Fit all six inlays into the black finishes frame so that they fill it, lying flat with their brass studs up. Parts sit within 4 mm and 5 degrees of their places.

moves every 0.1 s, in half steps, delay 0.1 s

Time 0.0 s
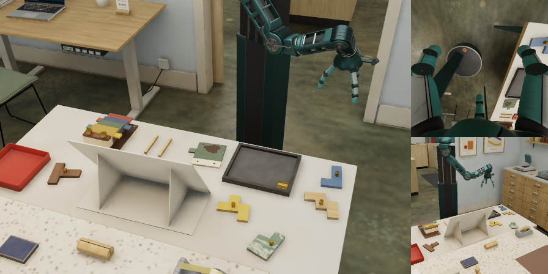C538 R621735615500600500428500431148t500416653i573542653m427542653e563700645

hold
R497508494500494500500t500506500i495497500m505497500
R492522483498486502500t500512500i490494500m510494500
R485538470496474502500i490494500m510494500
R479556457494460501500t500509500i491495500m509495500
R472566449494452501500t500506500i491495500m509495500
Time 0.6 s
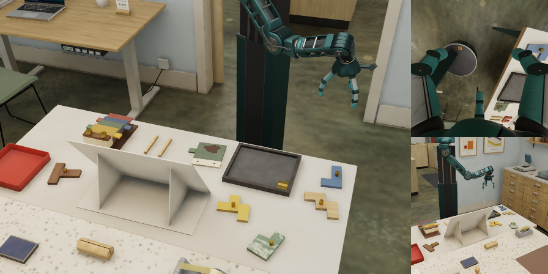C538 R618741610499600498439498421128t500427653i563536653m437536653e563699643

R466568446492450501500t500505500i491495500m509495500
R462564447492446501500t500505500i491495500m509495500
R457560451492442501500t500507500i491495500m509495500
R451552454492440501500t500508500i490495500m510495500
R446544460492438501500t500508500i490494500m510494500
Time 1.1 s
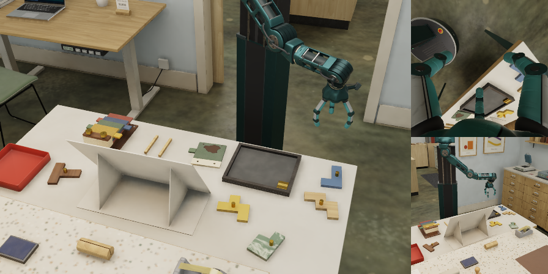C538 R608759595501600491486491401102t500437653i550529653m450529653e563692635

R442536461492436499500t500508500i490494500m510494500
R438532463494434501500t500508500i490494500m510494500
R433528466494434501500t500508500i490494500m510494500
R433522468496434502500t500508500i489494500m511494500
R431518472498434504500t500511500i489494500m511494500
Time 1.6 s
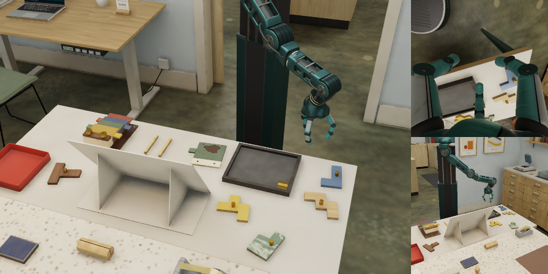C538 R590768585508599488546485412072t500449653i535520653m465520653e560689629

R430512474497434506500t500512500i494496500m506496500
R428508480499434506500t500512500i495497500m505497500
R425504484501436506500t500513500i496498500m504498500
R421500489501436506500t500504499i494496498m506496498
R420496495501436508500t500513495i482489492m518489492
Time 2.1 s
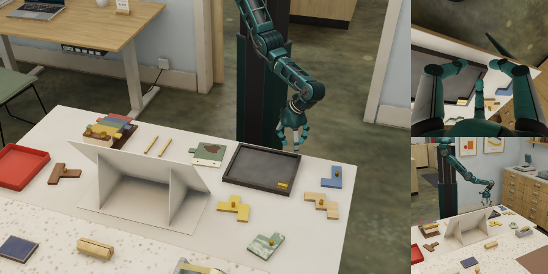C538 R570771579510599494589489456044t500467653i525515653m475515653e551696631

R417494501501438508500t500504500i499500500m501500500
R415490505501438508500t500508498i493496497m507496497
R417490507501438508500t500498503i509505504m491505504
R417490509499436508500t500498501
R422490509499442506500
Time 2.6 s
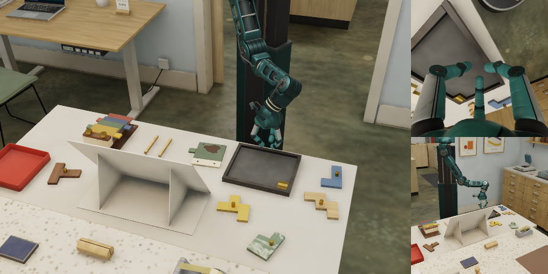C538 R547769580505600500599495514030t500474652i519511651m481511651e539708642

R433490507499450506500
R449494504499462506500
R465496504499474506500
R481498504500486504500
hold
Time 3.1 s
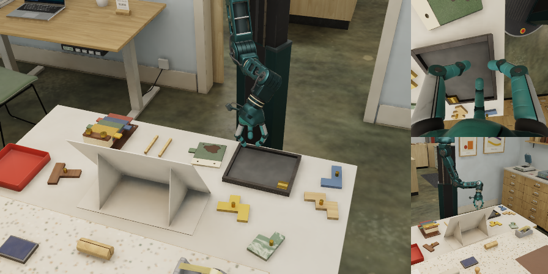C538 R532767581500600500587500549039t500472652i524514653m476514653e531715653

R500500500
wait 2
B501500503
B505500511
B509500522
B514500534
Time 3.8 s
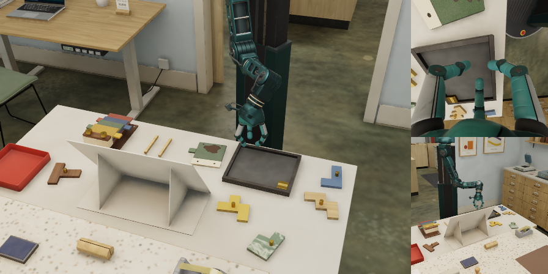C538 R533766581499600500586500551039t500472652i524514653m476514653e530715653

R500502498 B518501544
B521501553
B525501560
B528502566
B530502572
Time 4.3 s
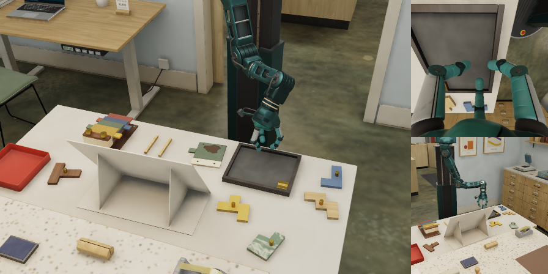C538 R547767574500600500576500565039t500472652i524514653m476514653e531715645

R500500498 B531502575
B532502577
R502500500 B532503578
B532503578
B531502573
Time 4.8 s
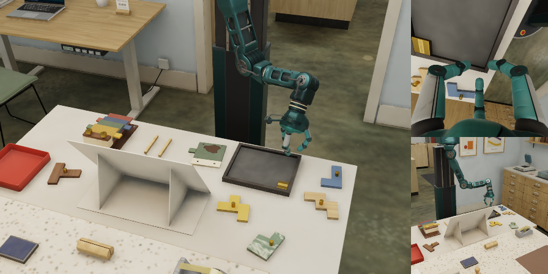C538 R571767569500600500554500584039t500472652i524514653m476514653e536715632

B529502567
B526502564
B523502557
B520501548
R500500500 B517501538
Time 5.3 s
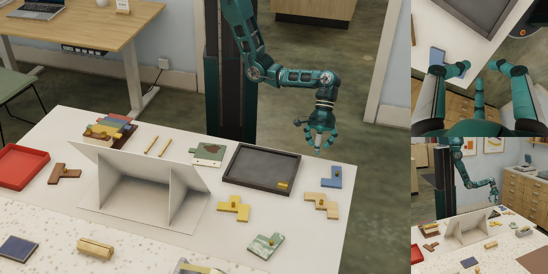C538 R594767570500600500531500595039t500472652i524514653m476514653e544715622

R498500500 B512501530
B508501519
B504501508
R498498502 B509501501
B522501498
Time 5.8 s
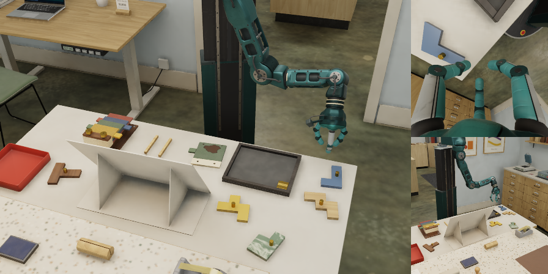C538 R602767572500600500522500598039t500472652i524514653m476514653e547715619

B537500495
B546500491
B548500492
B542500494
B529500495
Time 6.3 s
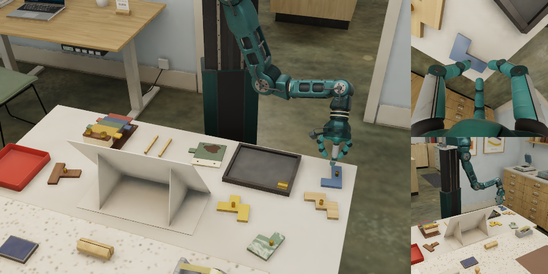C538 R601767551500600500522500597039t500472652i524514653m476514653e547715599

B512500497
hold
hold
hold
hold
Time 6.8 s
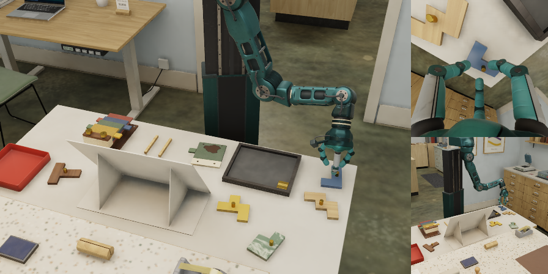C538 R600766544500600500524501597039t500472652i524514653m476514653e547715591

hold
hold
hold
hold
hold
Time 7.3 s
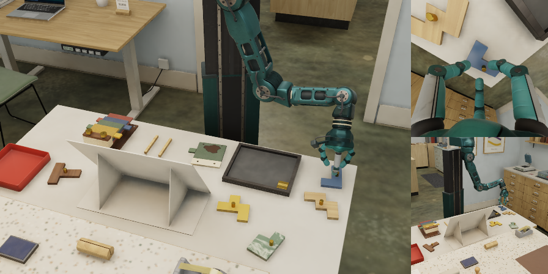C538 R601767543500600500523500597039t500472652i524514653m476514653e547715592

R511510505500498500500
R521522508500496500500
R517528508
R507530507
R502524504500500498500
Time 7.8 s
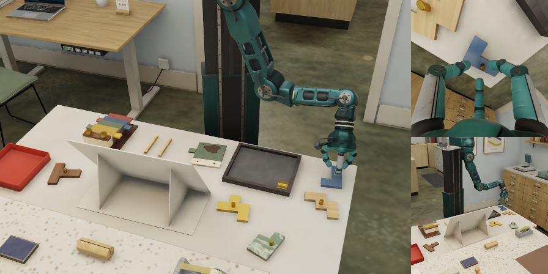C538 R604771545499600500521500598039t500472652i524514653m476514653e549714592

R500516500
R498508498
hold
R500502500
hold
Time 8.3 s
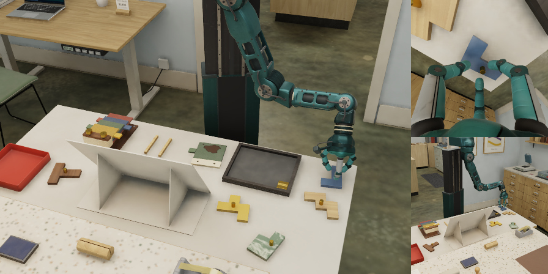C538 R604775545500600500522500598039t500472652i524514653m476514653e549715592

hold
hold
R507506507t500502500i497498500m503498500
R513512513t500505500i495497500m505497500
R511518511
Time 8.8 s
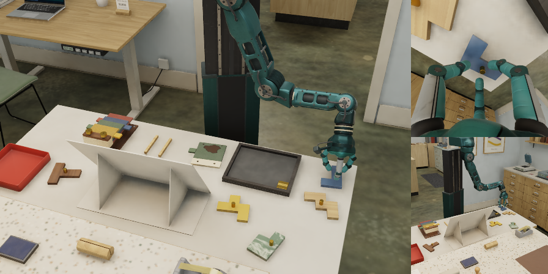C538 R605775546500600500521500598038t500472652i524514653m476514653e549714592

R503518506t500505500i495497500m505497500
R500512502t500505500i495497500m505497500
Rt500505500i495497500m505497500
R500500500t500505500i495497499m505497499
Rt500505500i495497499m505497499
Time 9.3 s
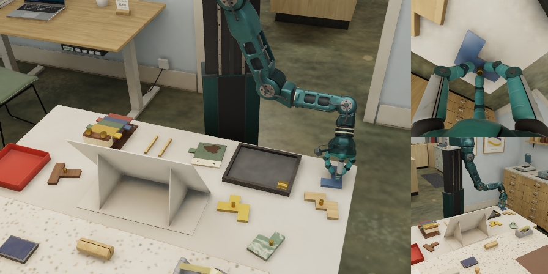C538 R606779548500600500522500598021t500480652i516509653m484509653e550714592

Rt500505500i495497500m505497500
Rt500505500
Rt500505500i501500500m499500500
Rt500505500
Rt500505497i491495495m509495495
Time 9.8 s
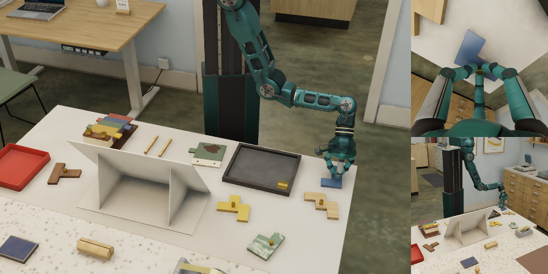C538 R606779548500600500522500598011t500487653i512507653m488507653e550714592

Rt500513492i478487487m522487487
Rt500521486i468482476m531482477
Rt500523484i467481473m532482474
Rm531482475
Rt500522486
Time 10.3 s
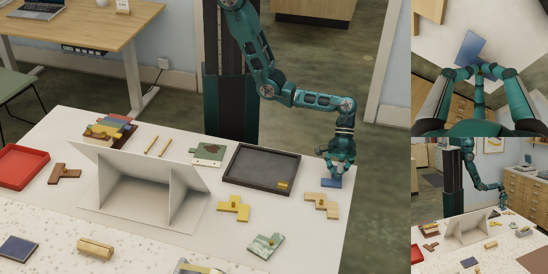C538 R606779548500600500522500598006t500490651i511506652m490506652e550714592

R500496500i468482474
R500482500m531483475
R500464500
R498442500
R488426501
